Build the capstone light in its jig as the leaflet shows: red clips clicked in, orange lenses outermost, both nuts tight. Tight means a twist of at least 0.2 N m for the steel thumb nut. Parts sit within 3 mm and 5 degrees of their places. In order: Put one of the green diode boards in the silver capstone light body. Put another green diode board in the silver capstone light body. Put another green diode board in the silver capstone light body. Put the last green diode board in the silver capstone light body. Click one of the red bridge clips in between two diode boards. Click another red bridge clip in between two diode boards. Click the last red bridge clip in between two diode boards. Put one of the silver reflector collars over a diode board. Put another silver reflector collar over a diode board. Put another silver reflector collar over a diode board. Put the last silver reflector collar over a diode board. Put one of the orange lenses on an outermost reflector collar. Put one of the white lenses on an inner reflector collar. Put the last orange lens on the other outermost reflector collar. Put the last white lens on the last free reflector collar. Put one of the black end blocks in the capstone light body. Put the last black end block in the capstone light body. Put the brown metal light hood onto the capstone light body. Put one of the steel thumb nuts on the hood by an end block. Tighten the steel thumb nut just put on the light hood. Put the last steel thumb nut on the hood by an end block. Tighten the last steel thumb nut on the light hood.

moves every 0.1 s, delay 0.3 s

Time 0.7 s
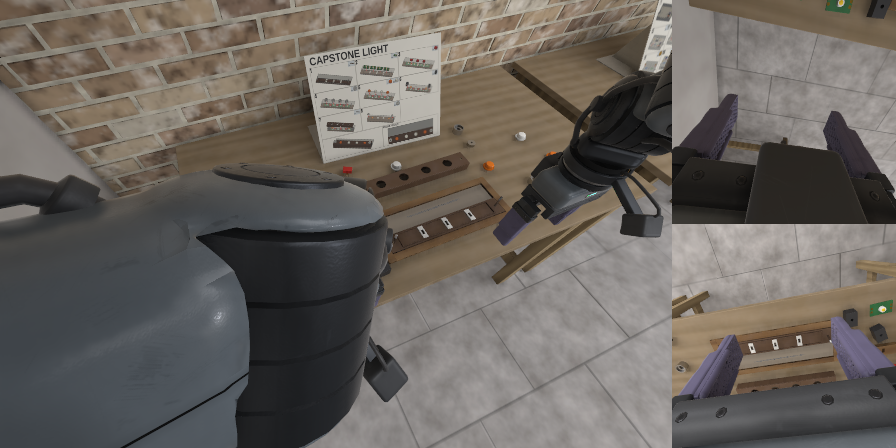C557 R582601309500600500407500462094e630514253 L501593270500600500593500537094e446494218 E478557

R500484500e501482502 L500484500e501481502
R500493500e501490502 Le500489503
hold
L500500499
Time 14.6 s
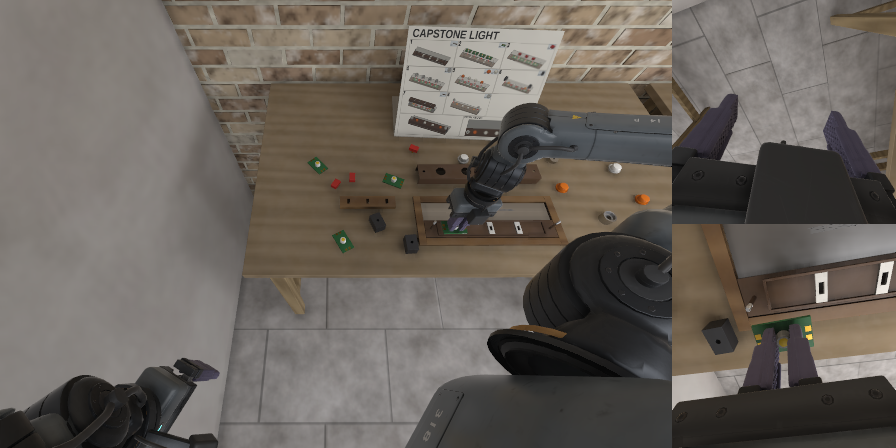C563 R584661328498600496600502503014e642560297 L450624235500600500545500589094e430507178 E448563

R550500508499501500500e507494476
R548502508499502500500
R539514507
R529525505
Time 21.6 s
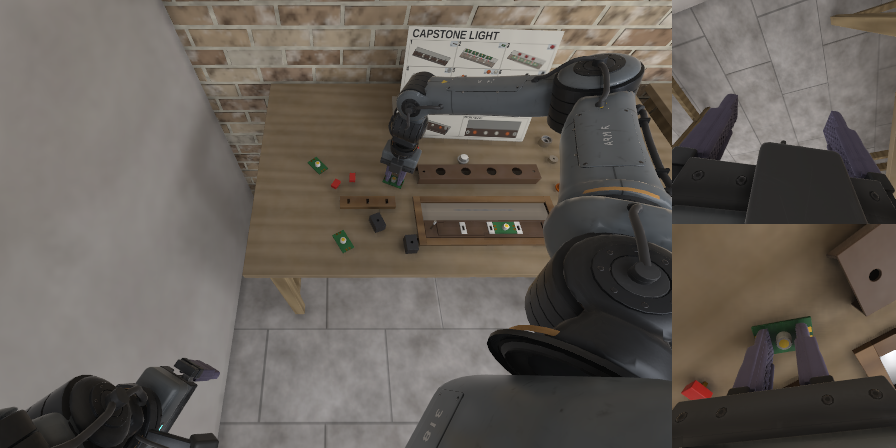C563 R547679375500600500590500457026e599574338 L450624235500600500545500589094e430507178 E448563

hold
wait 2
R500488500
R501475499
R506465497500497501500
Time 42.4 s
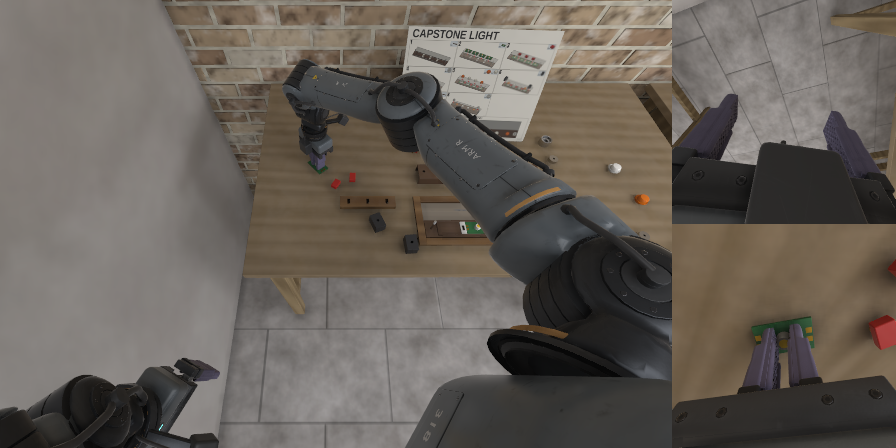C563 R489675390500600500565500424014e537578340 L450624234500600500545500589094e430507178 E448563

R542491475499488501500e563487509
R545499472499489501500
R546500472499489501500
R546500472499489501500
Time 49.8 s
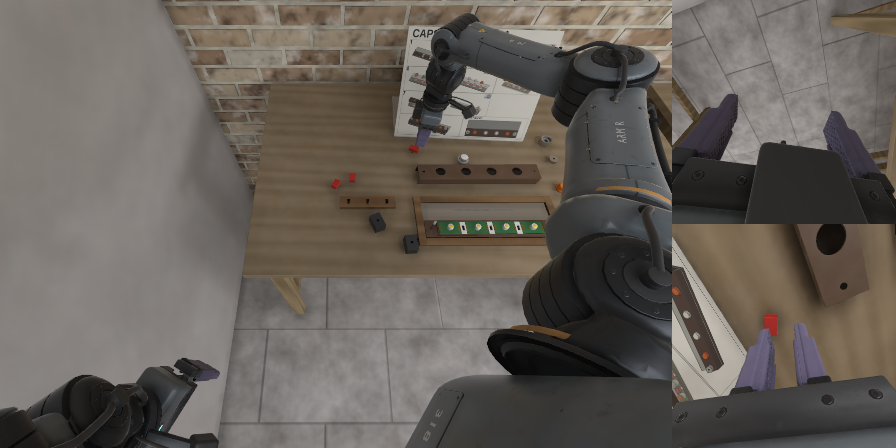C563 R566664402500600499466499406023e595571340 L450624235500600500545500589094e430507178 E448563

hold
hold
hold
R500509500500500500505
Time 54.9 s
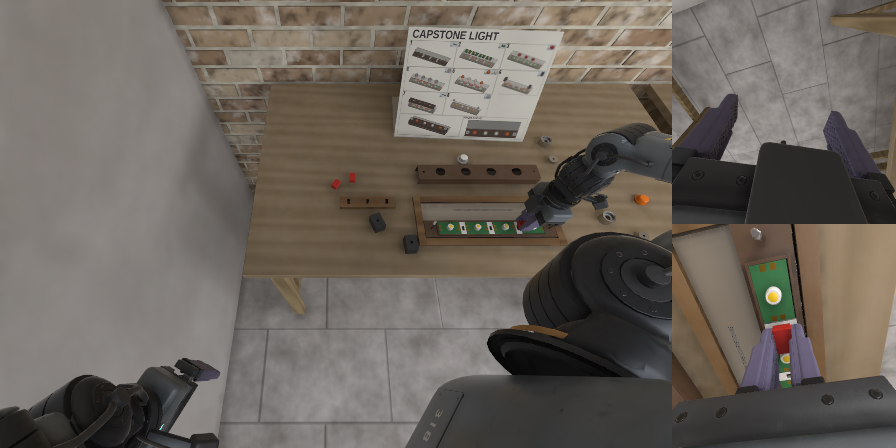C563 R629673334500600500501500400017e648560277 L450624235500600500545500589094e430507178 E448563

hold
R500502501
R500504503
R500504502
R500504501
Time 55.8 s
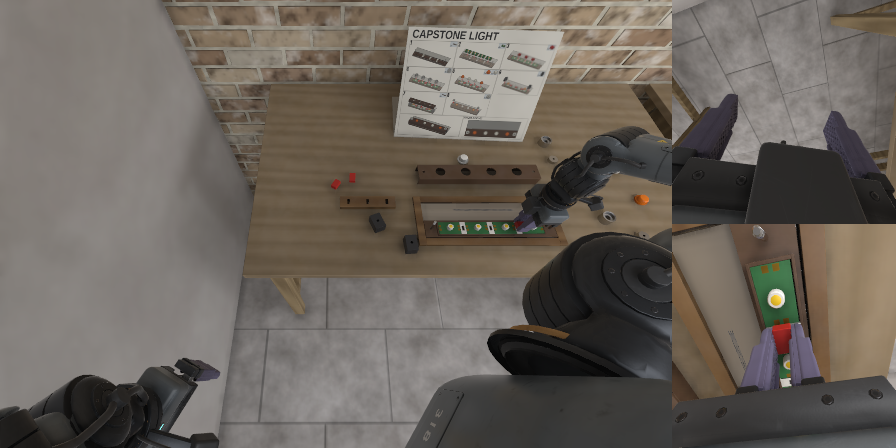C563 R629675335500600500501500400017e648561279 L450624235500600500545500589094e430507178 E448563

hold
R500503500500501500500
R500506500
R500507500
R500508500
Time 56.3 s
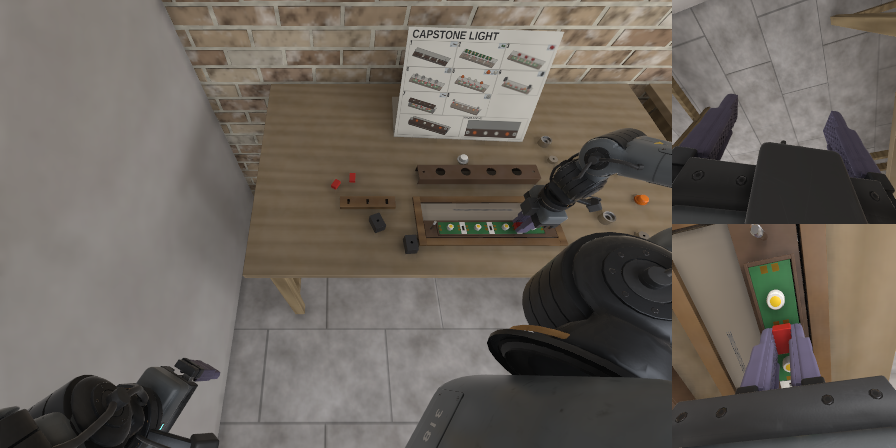C563 R629676335500600500500500400017e648562279 L450624235500600500545500589094e430507178 E448563

hold
hold
R500504500
R500502500
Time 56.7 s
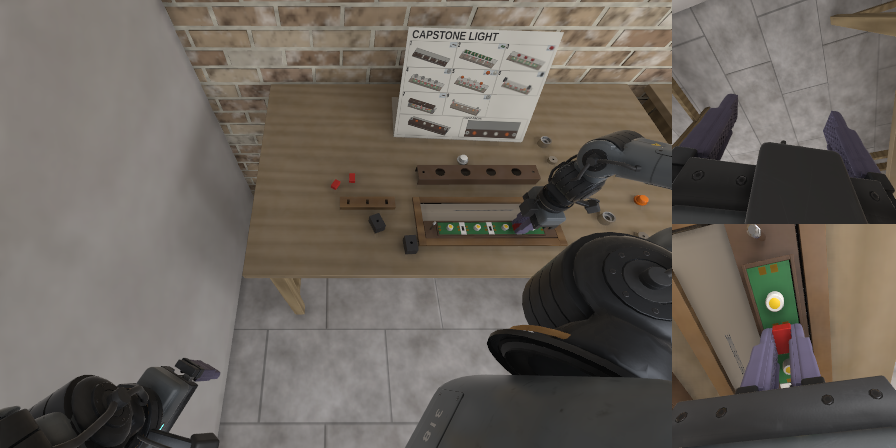C563 R629677334499600500500500400017e648562279 L450625235500600500545500589094e430507178 E448563

R500500500
R500498500
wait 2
R500500500
hold
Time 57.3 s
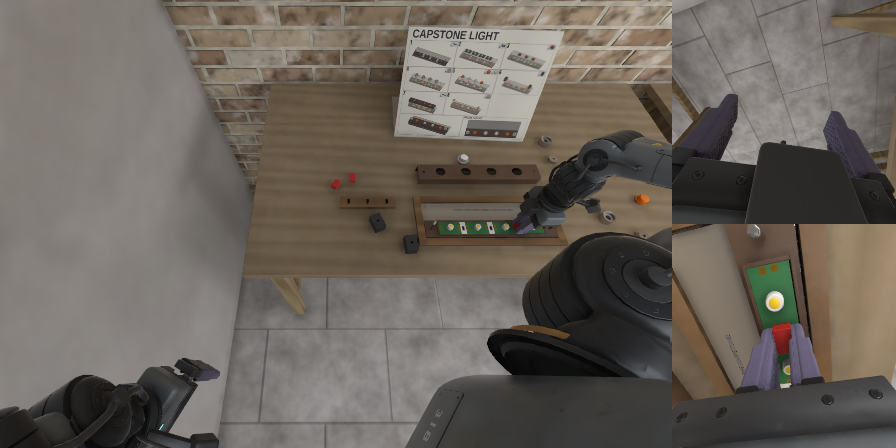C563 R629677334500600500500500400017e648562279 L450624235500600500545500589094e430507178 E448563

hold
hold
R500500500500500500521
hold
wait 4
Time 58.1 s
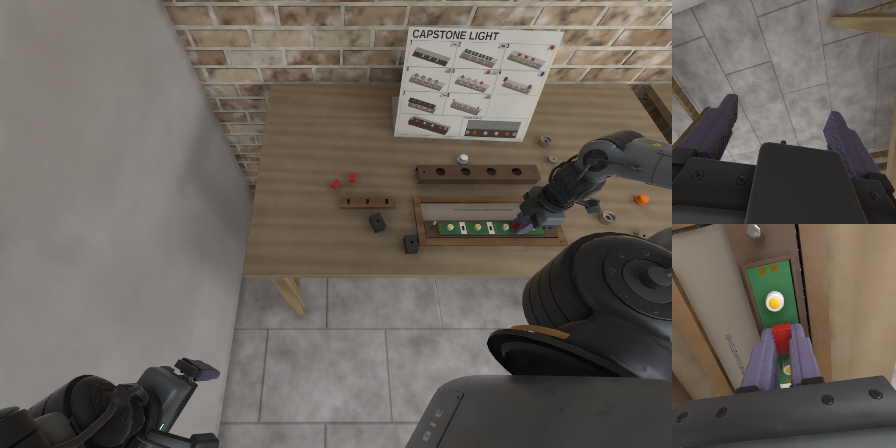C563 R629677334500600500500500400028e648562279 L450624235500600500545500589094e430507178 E448563

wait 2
R500485500
R497471502
R485469506
R469474511500501500500e498497508
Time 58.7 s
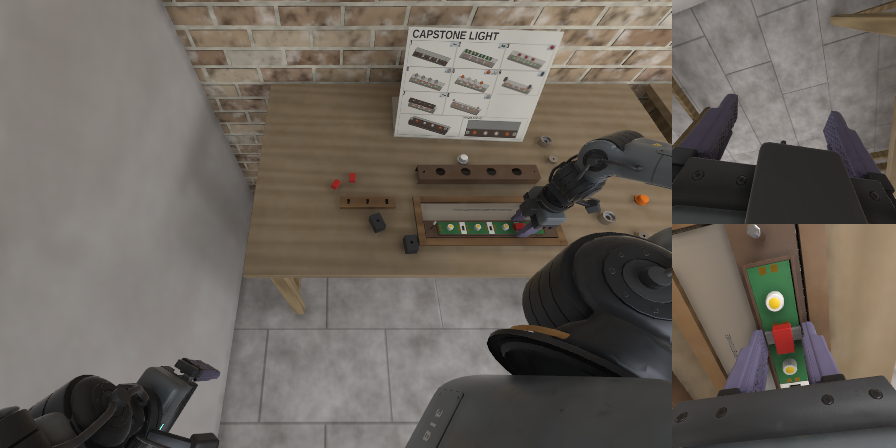C563 R629674334500600500500500400038e648560279 L450624235500600500545500589094e430507178 E448563

R457485516e495505522
R451496518500501500500e491509534
R449501519500502500500e488510539
R448501519e485512540
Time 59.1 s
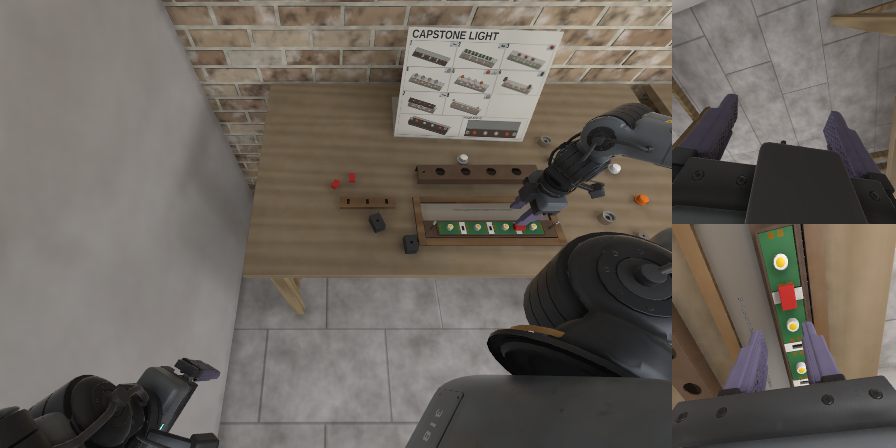C563 R617663339500600500499500400038e647558282 L450624235500600500545500589094e430507178 E448563

R449501519
R450501518500501500500
R450501518
R449501519500501500500
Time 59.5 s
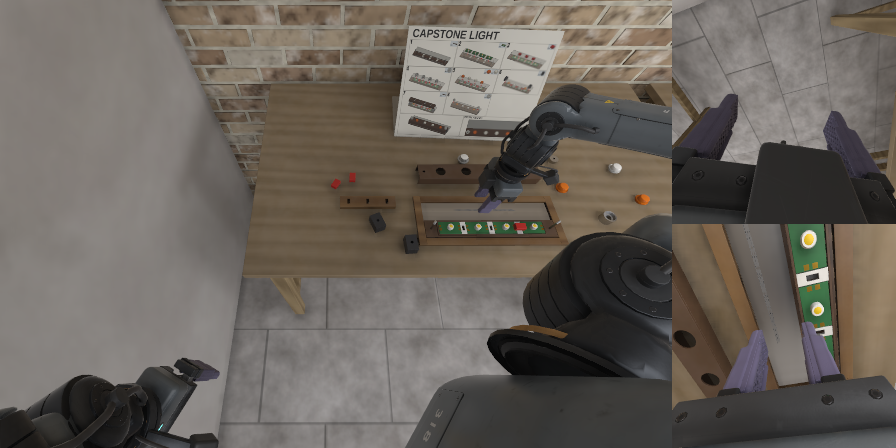C563 R594663347500600500497500400038e640562300 L450623235500600500545500589094e430507178 E448563

R450501519500501500500
R450501518500501500500
R450501518500501500500
R449501519500501500500
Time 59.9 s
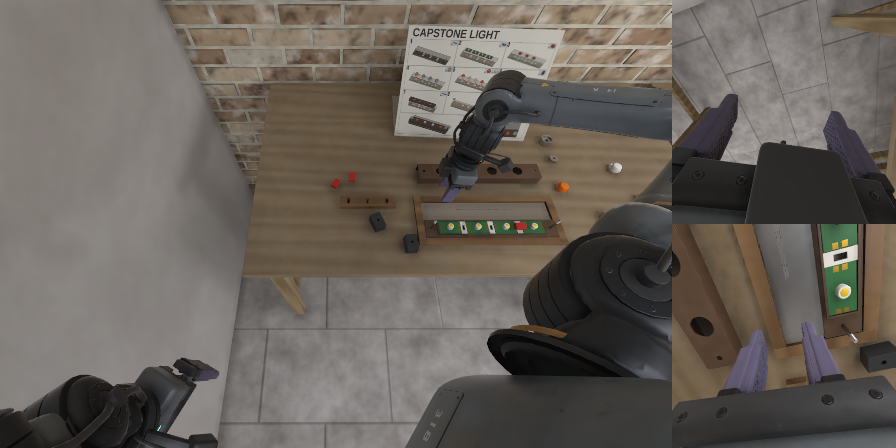C563 R571663356500600500495500400038e627565318 L450623235500600500545500589094e430507178 E448563

R449501518500501500500e457506530
R449501518500501500500e456503527
R449501519500501500500e454501523
R450500519501501500500e452504520
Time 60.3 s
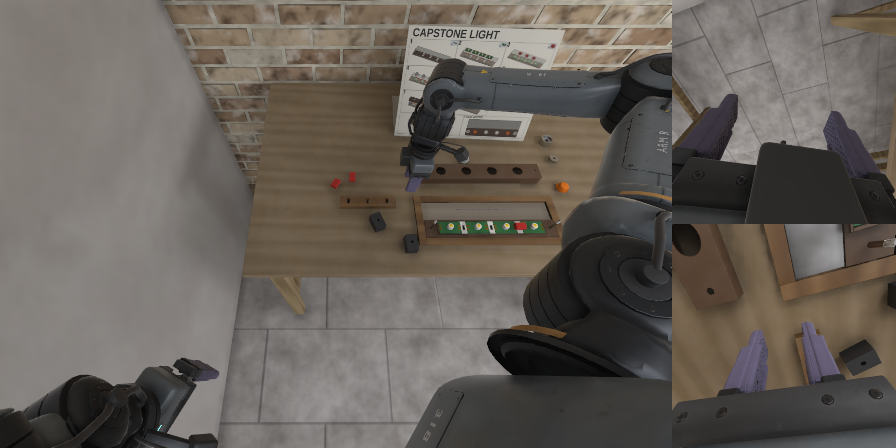C563 R549664364500600500493500400038e609569333 L450624235500600500545500589094e430507178 E448563

R453500518501501500500e455504515
R456502515500501500500
R467501512
R478500508
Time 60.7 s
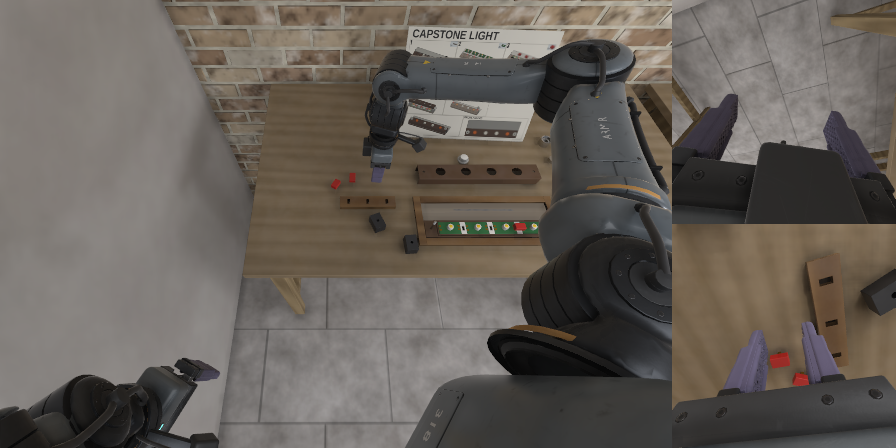C563 R527665372500600500492500400038e588571342 L450624235500600500545500589094e430507178 E448563

R490500504
hold
hold
R500509500500499501500
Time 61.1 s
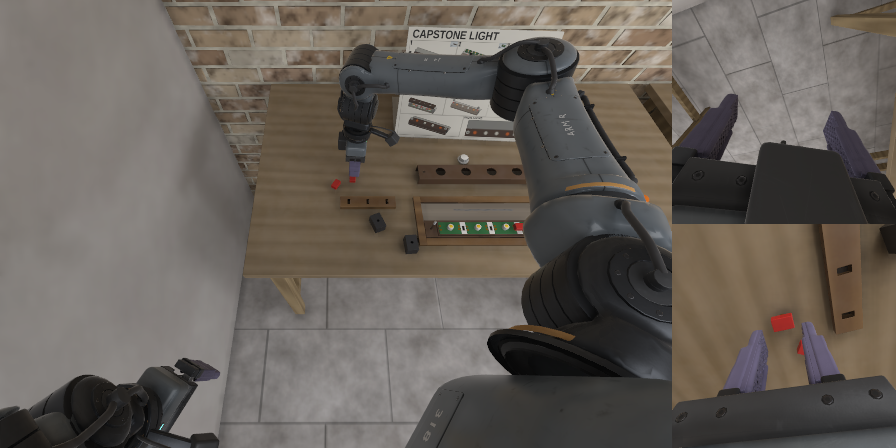C563 R516665376501600500491500400038e577572344 L450624235500600500545500589094e430507178 E448563

R500518500500498501500
R500522500500497500500
R500522501500497500500
R500518501
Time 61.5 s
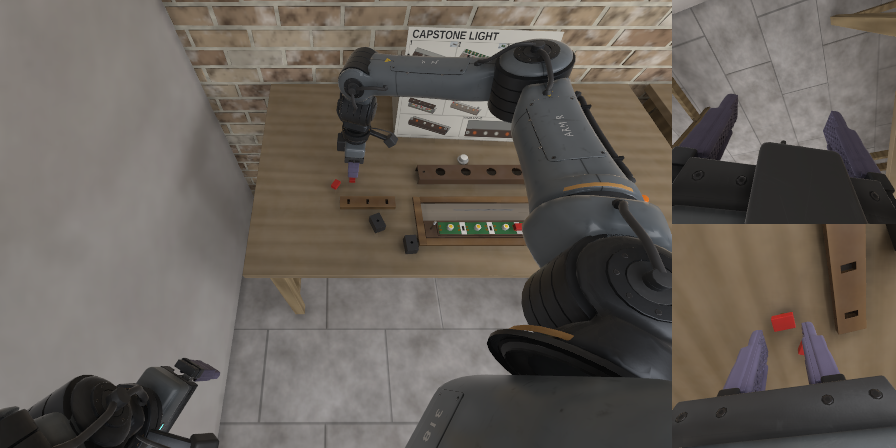C563 R516669376500600500493500400038e576573344 L450624235500600500545500589094e430507178 E448563

R500514500
R500508500
R500502500
hold
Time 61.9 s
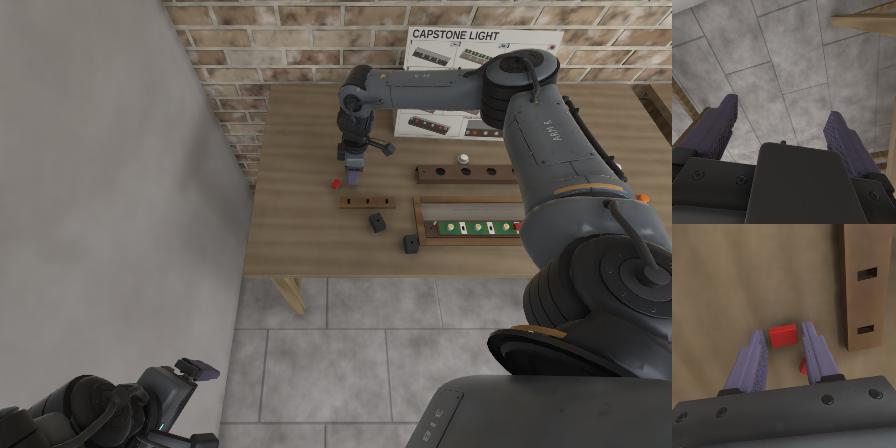C563 R516677376500600500495500400038e574577344 L450624235500600500545500589094e430507178 E448563

hold
R500500500501500500462
hold
hold
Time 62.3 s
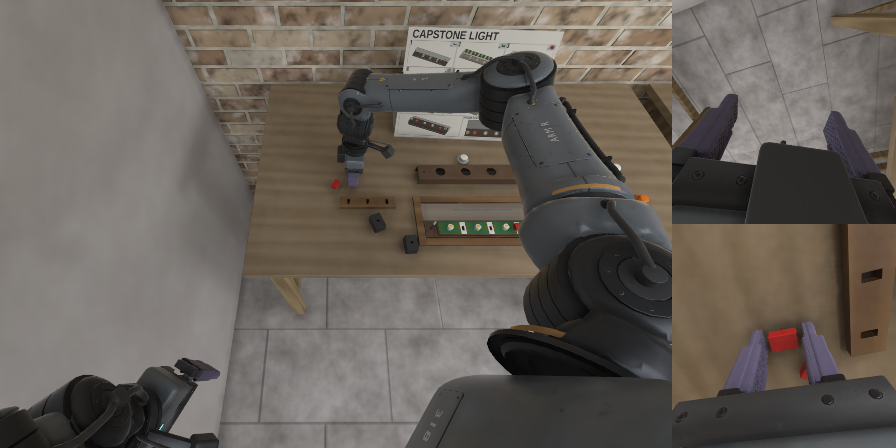C563 R516678376500600500495500400038e574577344 L450624235500600500545500589094e430507178 E448563

hold
hold
hold
hold
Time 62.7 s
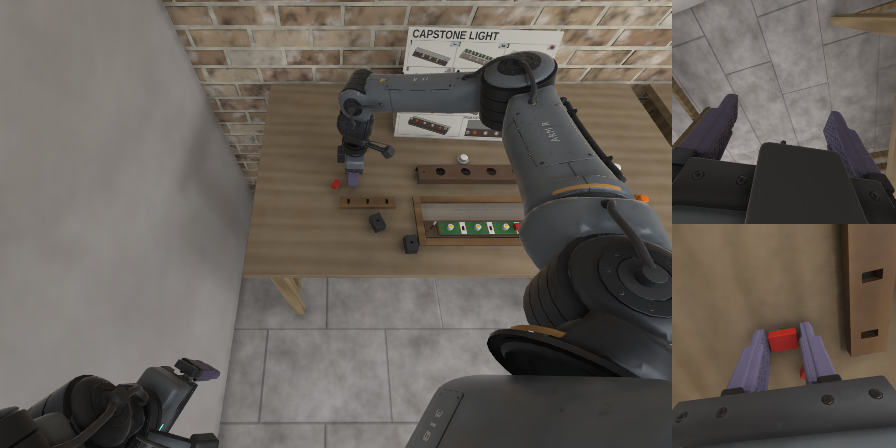C563 R516678376500600501495501400027e574577344 L450624235500600500545500589094e430507178 E448563

hold
R500487500
R501473499500498500500
R506462498499490500500
R514459494499482500500
R528471488500479499500
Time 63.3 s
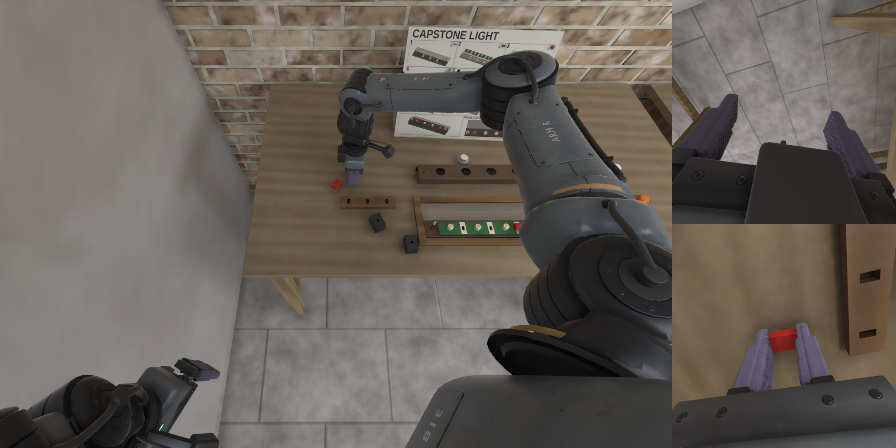C563 R516674376500600501496501400027e576575344 L450624235500600500545500589094e430507178 E448563

R542488482500478499500
R549497478499479500500
R549500478499480500500
R548500479500479500500
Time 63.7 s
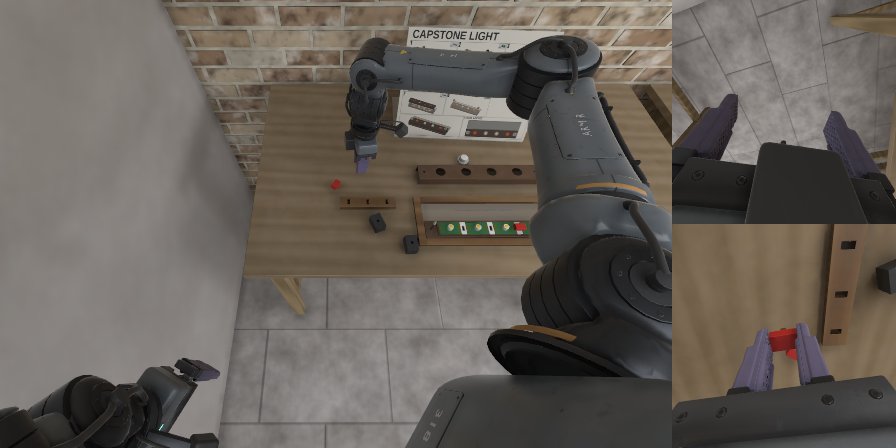C563 R525660372500600501522501403027e591570341 L450624235500600500545500589094e430507178 E448563

R548500478500479500500
R549501478499480499500
R549501479499480499500e540499468 Le500500500
R548500479500480500500
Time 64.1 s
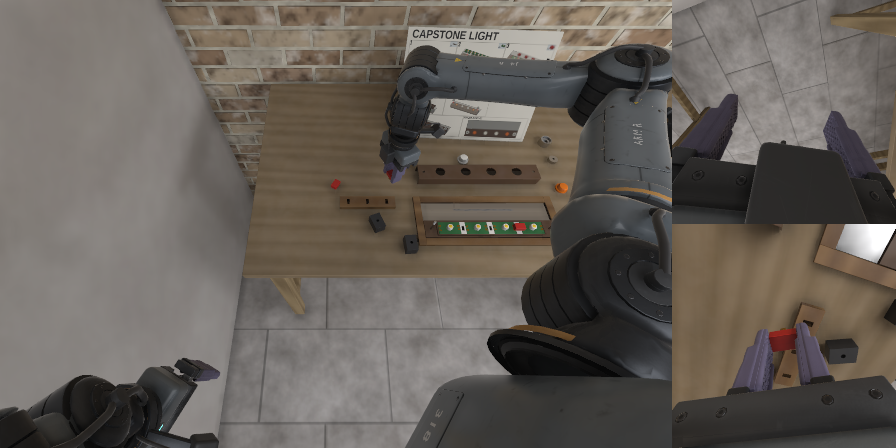C563 R547659362499600501553501415027e613568331 L450624235500600500545500589094e430507178 E448563

R548501478500480500500e537492462
R550501478499480500500e531480462
R548500480500480500500
R549499479500479499500
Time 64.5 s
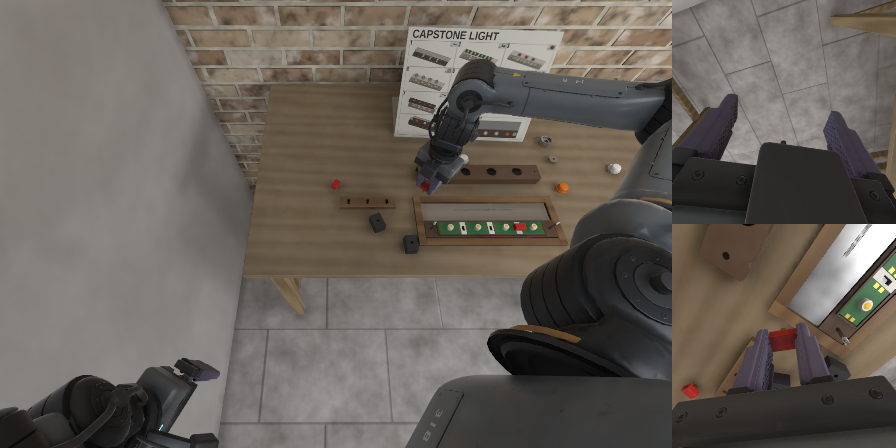C563 R569659353500600501576500435027e630566315 L450624235500600500545500589094e430507178 E448563

R548500478500479500500
R548501479500480500500e519485457
R547504480500479500500e515490459
R536517484500479500500
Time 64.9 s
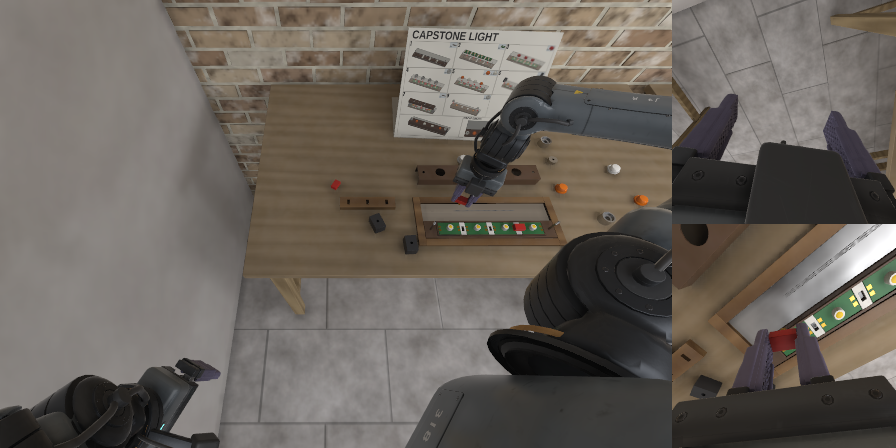C563 R591660343500600500593500462027e641558297 L450625235500600500545500589094e430507178 E448563

R523530489500481500500
R511529496500488500500
R504521499
R500511500
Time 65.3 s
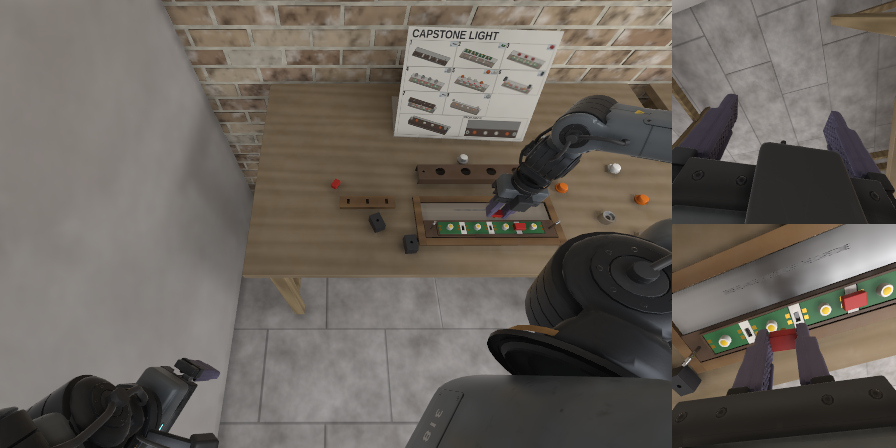C563 R608665335500600500600500493027e645555286 L450624235500600500545500589094e430507178 E448563

hold
hold
hold
R500502500500499500500
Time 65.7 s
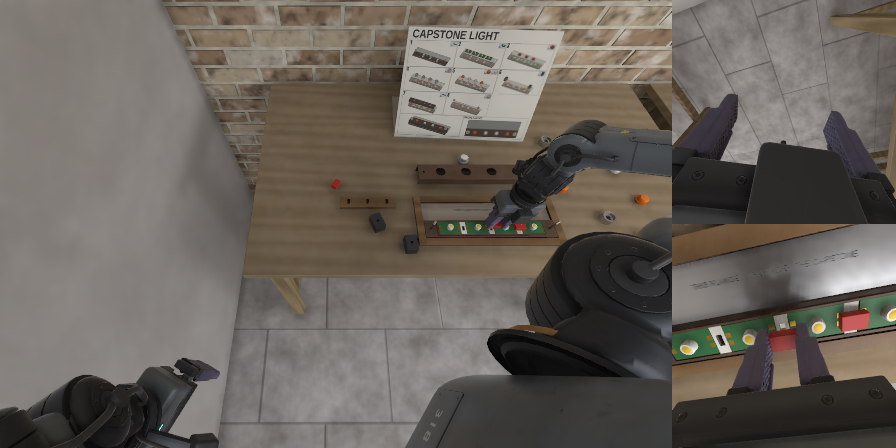C563 R610673334500600500600500500027e645556289 L450624235500600500545500589094e430507178 E448563

R500504500
R500505501
R499505501
R500505500e500505501
R500504499
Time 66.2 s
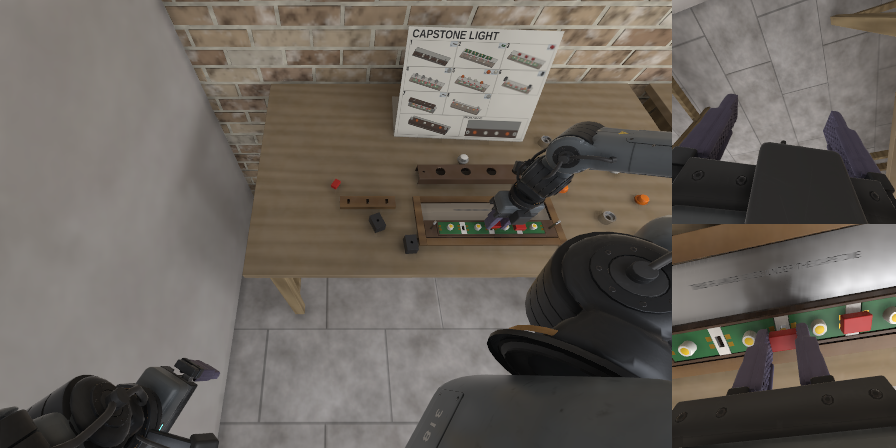C563 R610674335500600500600500501027e645557290 L450624235500600500545500589094e430507178 E448563

R500505499
hold
hold
R500502499500500499500
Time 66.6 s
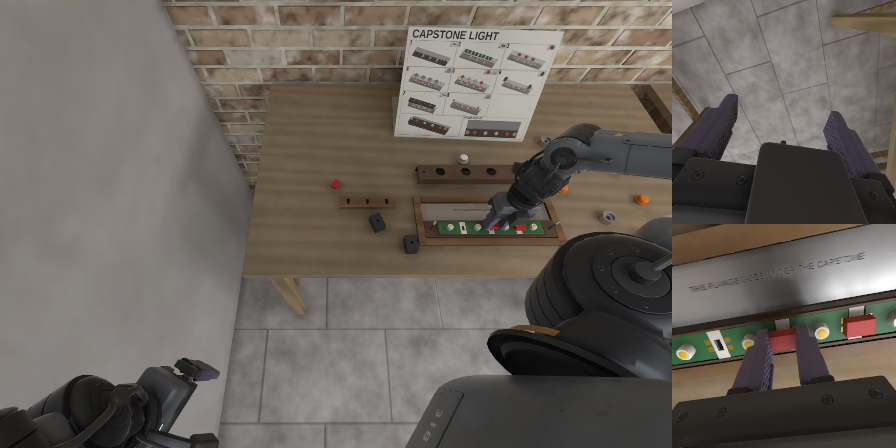C563 R610675335500600501600500501027e645557289 L450624235500600500545500589094e430507178 E448563

R500499499
hold
R501499500
hold
hold
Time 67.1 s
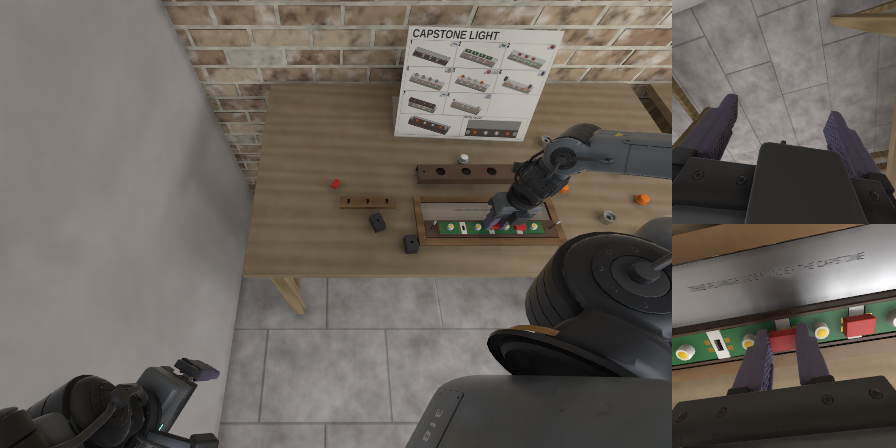C563 R610674335500600501600500501027e645557290 L450624235500600500545500589094e430507178 E448563

R500500499
R500500498
R500502498
R500505499
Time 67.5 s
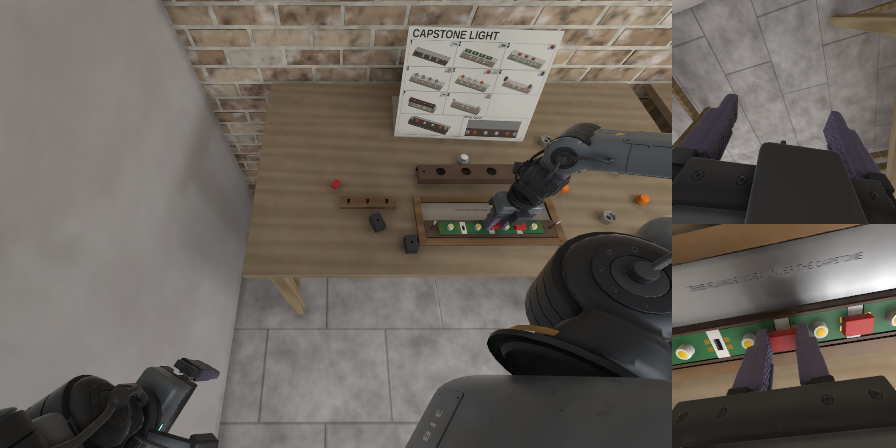C563 R610674335500600501600500501027e645557289 L450624235500600500545500589094e430507178 E448563

R500505500
R500507500
hold
hold
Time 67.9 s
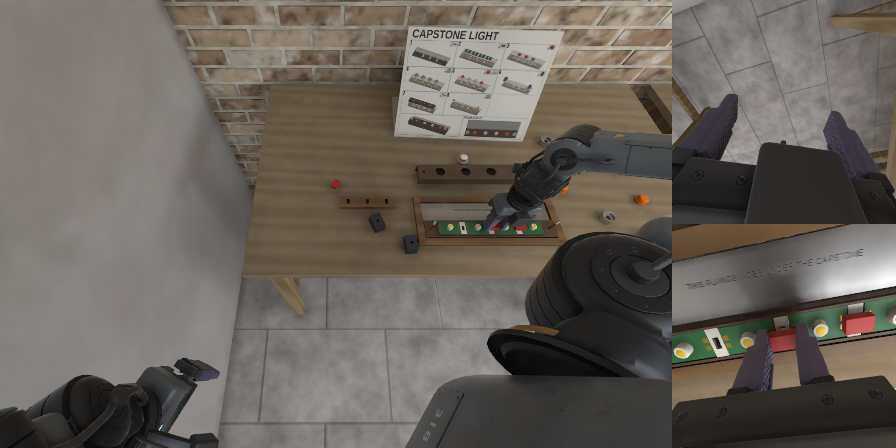C563 R610675334500600500600500501027e644557290 L450624235500600500545500589094e430507178 E448563

R500505500
R500499500
hold
hold
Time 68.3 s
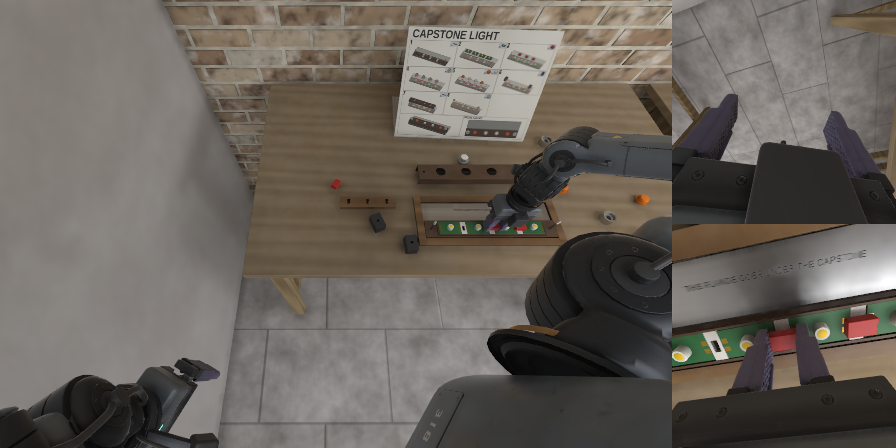C563 R610676334500600501600500501027e644557290 L450624235500600500545500589094e430507178 E448563

hold
R500502498
R500504497
R500505497
R500505497
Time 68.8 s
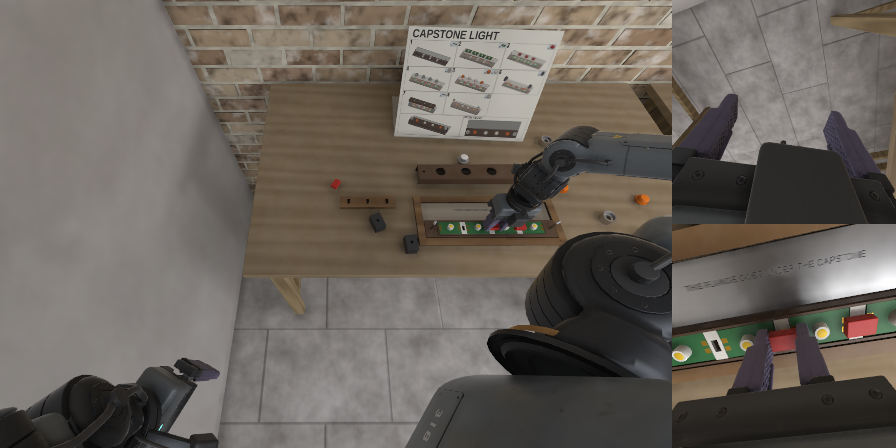C563 R610676334500600501600500501027e644557290 L450624235500600500545500589094e430507178 E448563

R500507497
R500509497
hold
hold
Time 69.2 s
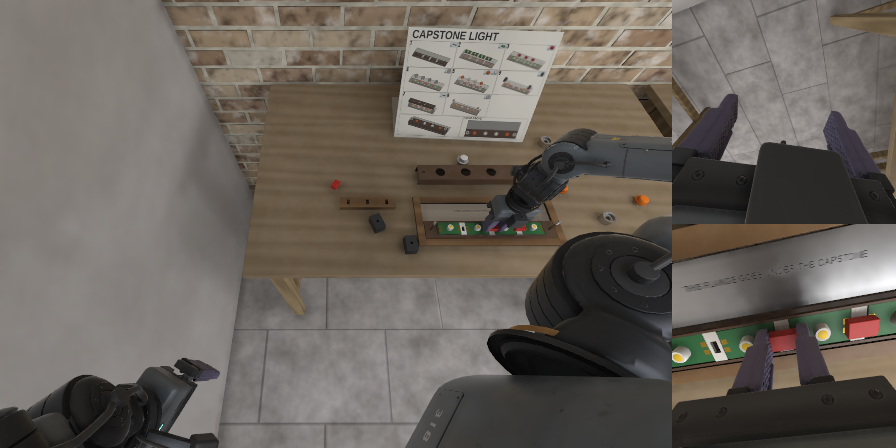C563 R610677334500600501600500501027e644557290 L450624235500600500545500589094e430507178 E448563

R500507497
R500506497499500499500
hold
hold
R500506494
